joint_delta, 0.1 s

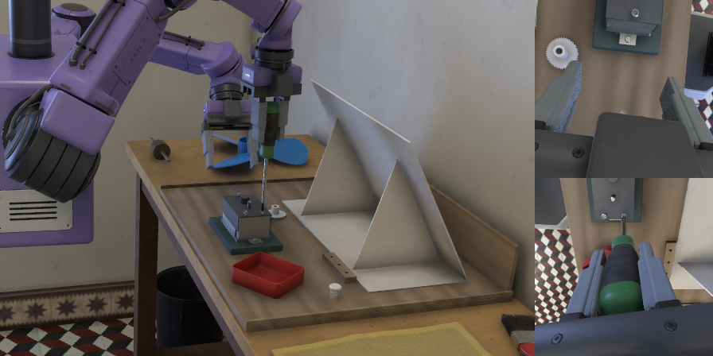R joints 150 -14 42 81 12 -82 146, 451 70 1050, 0 -1 -100, 97 24 0, 30. L joints 119 80 56 116 -34 -78 -43, 434 245 938, -1 -58 -82, -100 1 0, 78. Torso joints 710. Base. Camera 29 -1315 1486, 28 90 -34, 96 -27 7

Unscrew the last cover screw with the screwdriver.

R472527530508443507351470 L500499500499500501500500 B500500500
